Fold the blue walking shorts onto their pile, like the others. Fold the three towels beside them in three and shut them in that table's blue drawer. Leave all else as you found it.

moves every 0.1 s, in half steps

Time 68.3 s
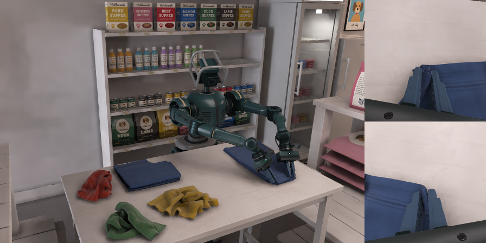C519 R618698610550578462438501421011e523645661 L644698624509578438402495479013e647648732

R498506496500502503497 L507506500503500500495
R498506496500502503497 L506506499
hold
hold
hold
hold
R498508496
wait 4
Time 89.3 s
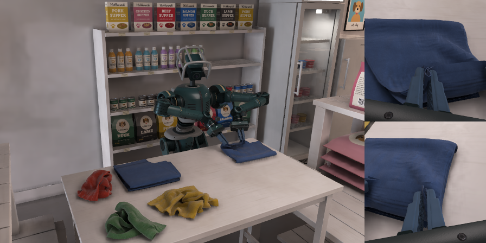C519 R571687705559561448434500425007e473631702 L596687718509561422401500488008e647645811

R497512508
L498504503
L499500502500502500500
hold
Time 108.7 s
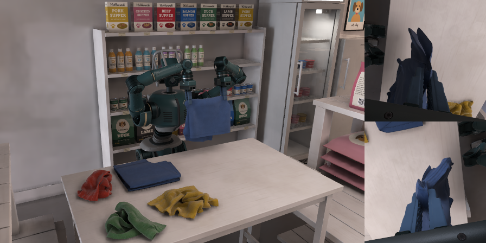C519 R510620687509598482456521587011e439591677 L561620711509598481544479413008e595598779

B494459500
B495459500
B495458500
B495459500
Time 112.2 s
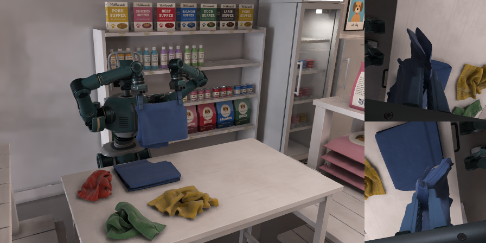C519 R447620662509598481456521587011e374591651 L498620687509598481544479413008e530598753

R474502489 L474502489
R466502486 L466502486
R458502483 L458502483
R454502482e450504498 L453502479
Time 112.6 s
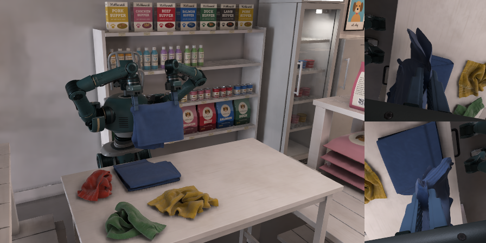C519 R440621659509598481456521588011e367593649 L491621684510598481544479413008e527596749

R452502481e444498507 L452504478
R452502481e446504503 L452504481
R453504479e453514496 L452502481
R453504479e455518495 L453502479
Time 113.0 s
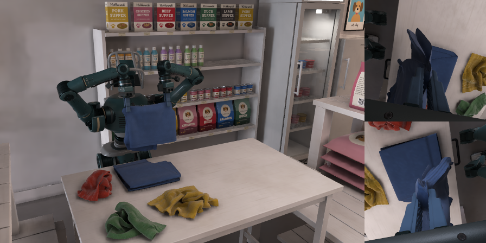C519 R430622655509598481456521587011e356594649 L481622680510598482544479413008e522592743

R452502481 L452502478
R452502481 L453502479
R457502481 L457504481e472484477
R463502483 L463502483
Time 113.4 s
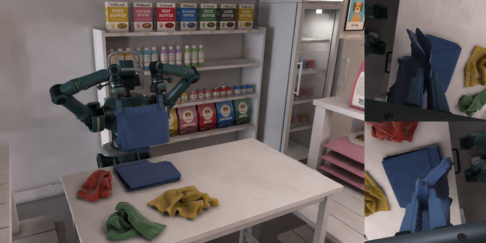C519 R420622651509598481456521587011e347599648 L471622676510598482544479413008e516589737

R472500487 L472502487
R481502492 L480500493
R491500496 L491500496
hold
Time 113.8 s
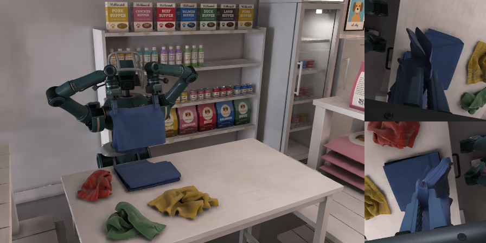C519 R416623649509598481456521587011e344601648 L467623674510598482544479413008e513588735

hold
hold
hold
hold
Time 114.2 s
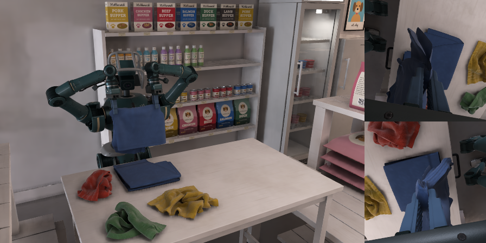C519 R416623649509598481456521587011e344601648 L467623674510598482544479413008e513588735

hold
hold
hold
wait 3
R500506500 L500506500
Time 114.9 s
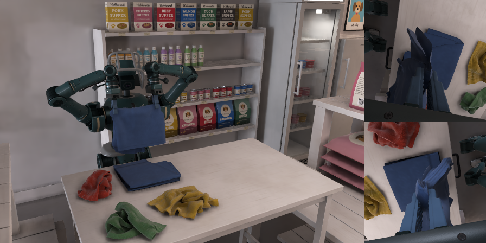C519 R416623649509598481456521587011e344601648 L467623674510598482544479413008e513588735

R501514498502500501500 L502514497502500501500
R503524492504500501500 L505524493503500502500
R505530489506500502500 L505530489505500503500
R507536487505500503500 L507536487505500503500
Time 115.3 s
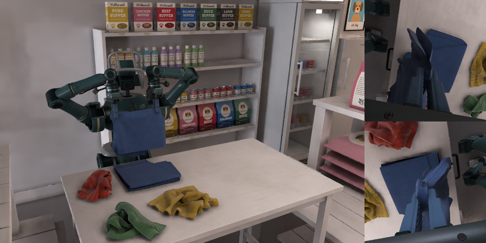C519 R417628648508598484456518588011e344603647 L468628672508598484545483412008e514590733

R509538484505500503500 L509538484506502502500
R510538480506500502500e503512490 L511538481506500502500
R511536478506500502500 L511536478505500503500
R512532477505500503500 L513532475503500502500
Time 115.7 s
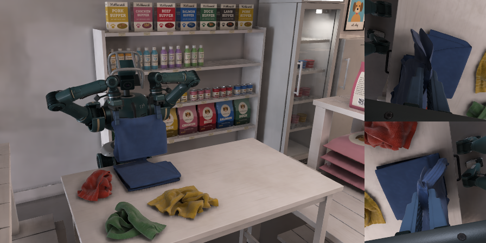C519 R419636644506599488456513589011e344606644 L470636668506599488544487411008e516593729

R514530473503500502500 L515530472503500502500
R518528468504500501500 L516530470503500502500
R516528467504500501500 L518530468504500501500e498514482
R518528468503500502500 L518528468504500501500
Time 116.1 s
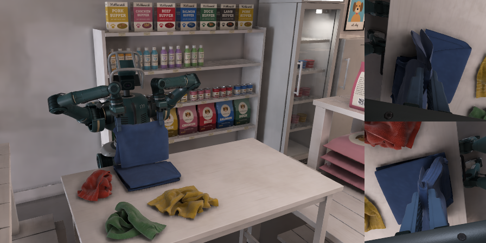C519 R422642637504600492456509589011e347609641 L473642661505600492544490411008e517597725

R516528470503500502500 L516528470503500502500
R516530470503500502500 L516528470503500502500
R515530472 L516530470
R514530470503500502500 L515532472503500502500
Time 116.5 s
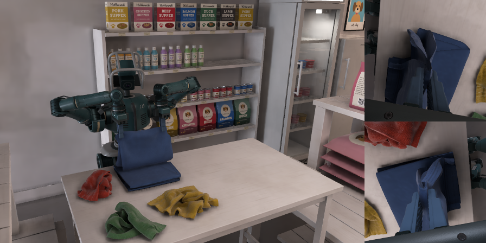C519 R426649631503600494456507589011e351612639 L476649655503600494545493411008e517601720

R515530472 L515530472503500502500
R516530470503500502500e516508492 L516530470503500502500
R515530469504500501500e515506493 L515530472504500501500
R514530470504500501500 L515532472
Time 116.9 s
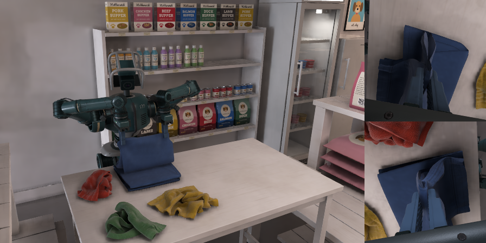C519 R429655624502600497455503589011e354614636 L479655649502600497545497411008e516605715

R515532472 L515532472502500501500
R515532472503500502500 L515530472503500502500
R515530472503500502500 L517530473
R515532472503500502500 L515532472504500501500
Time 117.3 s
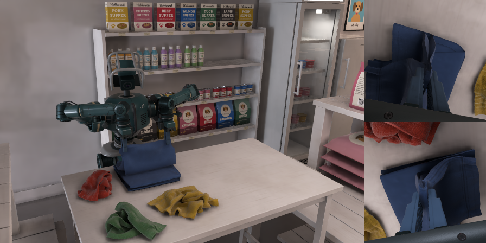C519 R432662618500600500455500589011e358617634 L483662642500600499545499411008e515610711

R515530472502500501500 L514532473503500502500
R514530470502500501500 L514532473503500502500
R514532473503500502500 L517532473503500502500
R514534473 L514534473
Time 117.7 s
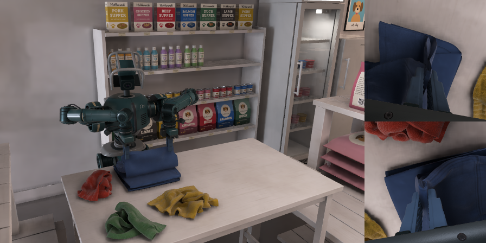C519 R435668612499600502455497589011e363620632 L486668636499600502545503411008e514615706

R515534472503500502500 L514532473503500500500
R514532473 L514532473504500501500
R513532472504500501500 L514534473
R513534472 L514534473503500502500
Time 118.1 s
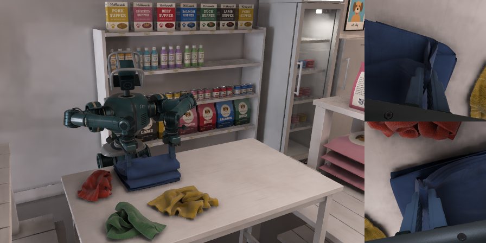C519 R438676606498600505455494589011e368624631 L488676631498600505545505411008e511620701

R514534473503500502500 L516534474
R515534476 L515534476503500502500
R513534475502500501500 L513534478
R511532478 L511532478503500500500
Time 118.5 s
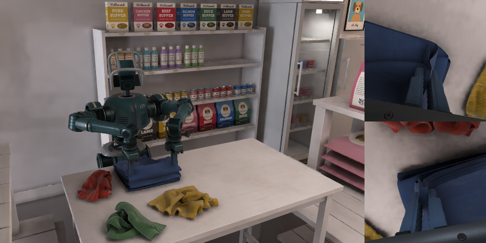C519 R440683601497600507455492589011e374628630 L491683625496600506545507411008e507627696

R508528481502500501500 L510528483503500500500
R508520486 L507520487
R504514491 L506514492
R501508496 L503508495
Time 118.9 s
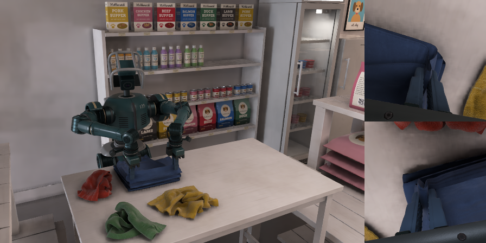C519 R442687598496600508455491589011e377631629 L493687623496600507545508411008e504631693

hold
hold
R500500500
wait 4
R502506497 L501506498
R503512495500500500507 L503512495
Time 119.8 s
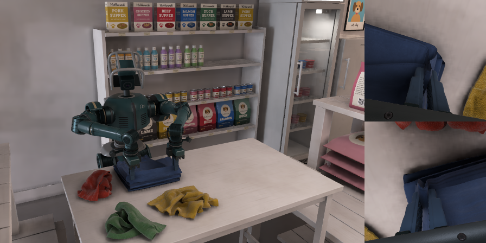C519 R442688598496600508455491589011e377631629 L493688622496600507545508411008e503631693

R503512492 L503512495
R502510494500500500512 L501508496502500501516
R501506496 L502504497
L501502498500500500500
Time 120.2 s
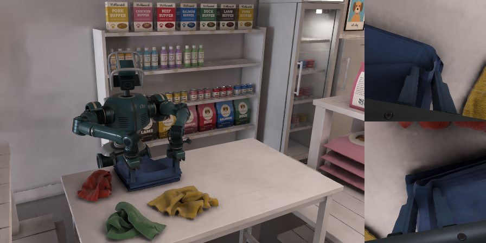C519 R442689597496600508455491589024e379633629 L493689621496600508545509411024e502633692

hold
L500500500
hold
hold
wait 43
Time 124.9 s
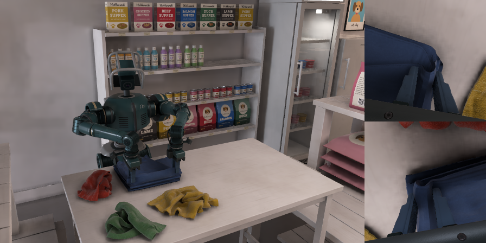C519 R442689597496600508455491589024e379633629 L493689621496600508545509411024e502633692

R501500498500500500515 L500500500500500500515
R503498495 L503498495498500499500
R507496490497500498518 L505496489497500498519
R511488481495500497500 L510488480495500497500
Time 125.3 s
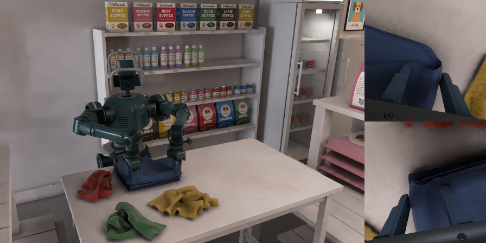C519 R443689595497600506455493589048e379633629 L494688620497600506545507411048e501633691

R513480475492500497500 L513480475493500495503
R513472475491500496500 L512472477491500496500
R510468480491500496503 L510468483491500496500
R505466489491500496500 L505466489492500497500
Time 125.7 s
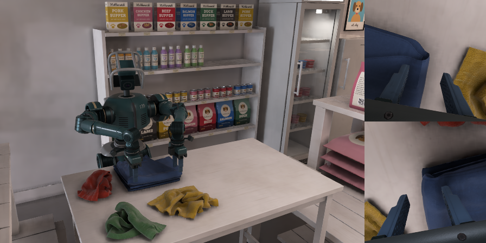C519 R445683591500600500455499589051e382631630 L496683615500600500545500411050e498632690

R502466497493500495500 L501466496493500495500
R500466500495500497500 L500466500495500497500
R499464502495500497500e492474504 L502464501494500498503
R499464502494500498500 L499464502494500498500
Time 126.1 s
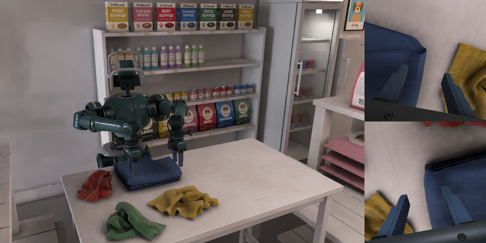C519 R445675591502600496455505589051e380626631 L496675615502600496545496411053e499627692

R498464503494500498503 L498464503495500497500
R497464505495500497500 L498464503495500497500
R498462506495500497500 L497462505495500497500
R497462508494500498500 L497462508494500498500
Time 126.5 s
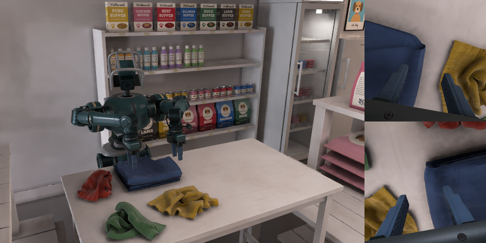C519 R445668592504600492455509589054e377622632 L495668616504600492544491411053e501622694

R496462509494500498500 L496462509494500498503e510466520
R495466511495500497500 L495466511494500498500
R495470511497500498500 L493468510497500498500
R496476509497500498500 L494476508497500498500
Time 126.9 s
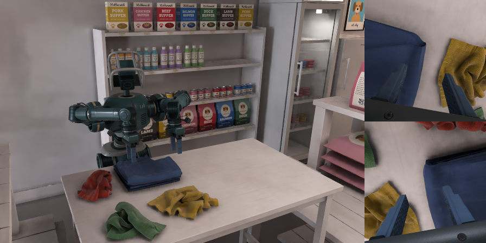C519 R444661594506599488455513589054e374618633 L494660618506599488544487411056e503616698

R495482507 L495484507
L499490504
hold
hold
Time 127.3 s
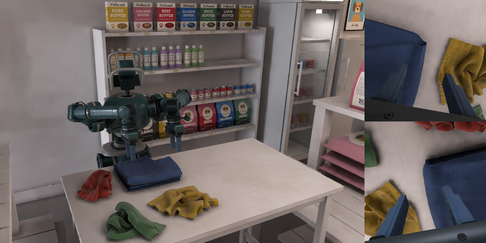C519 R443659594506599488456514589054e373617633 L494659619506599488544486411056e504614699

hold
R502498501500496500500 L502500501500504500500
R502496501500492503500 L502498504500508500500
R502492504500488503500 L504494508503512500500
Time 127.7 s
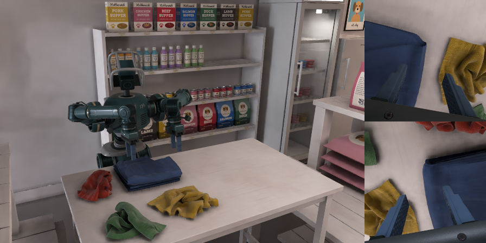C519 R444658595506599488452513587054e373617633 L495658620506599488541486410056e504614699

R502490504500484503500 L506492509504516498500
R502488504500480503500 L505492511506520499500
R502488504502476504500 L506490512506524499500
R504488505502474504500 L506490512506526499500
